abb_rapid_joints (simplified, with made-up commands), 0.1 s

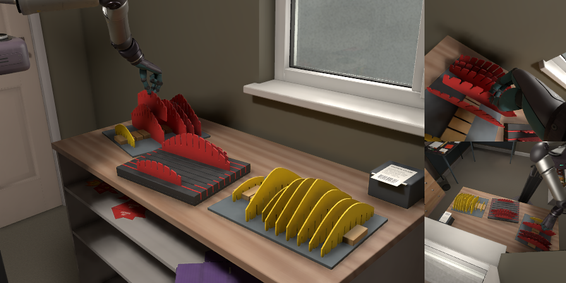R joints 26 89 59 85 54 -52 -90, 643 98 184, -5 1 -100, 99 -16 -5, 0, tips 15 41 124, 23 54 125, 6 54 125, -10 42 57, -22 42 52. Torso joints 933. Base. Camera -291 -1329 632, 61 70 -37, 75 -67 -4
MoveAbsJ [26.2,88.7,59.2,85.1,53.6,-52.1,-89.9], v10, fine, tool0;
g_MoveTo 0.0;
Set_thumb [14.5,41.0,124.3];
Set_index [23.4,54.0,125.4];
Set_middle [5.6,54.4,125.1];
Set_ring [-10.2,41.5,56.7];
Set_little [-21.7,41.6,51.6];
Set_torso [932.7];
Set_base [0.0,0.0,0.0];

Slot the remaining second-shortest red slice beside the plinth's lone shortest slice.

MoveAbsJ [29.4,84.1,60.5,90.8,54.3,-53.3,-89.5], v300, fine, tool0;
Set_thumb [16.0,54.5,119.4];
Set_index [22.0,47.3,122.8];
Set_middle [5.4,48.2,122.1];
Set_ring [-10.3,43.5,55.7];
Set_little [-21.7,41.6,50.6];
Set_base [0.0,-0.1,0.0];
